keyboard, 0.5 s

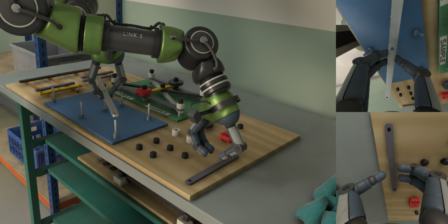R 116 384 711, -1 100 0, -72 0 69, 22, tips 0 -20 129, 12 19 131, -12 19 131. L -161 341 989, -6 100 -2, 95 6 30, 10, tips 0 13 144, 12 -14 146, -12 -14 146. Base. Camera 429, 1 37 93, 100 -4 0

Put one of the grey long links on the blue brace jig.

R> x1 L> f8 w1 x10 thumb 0 1 1
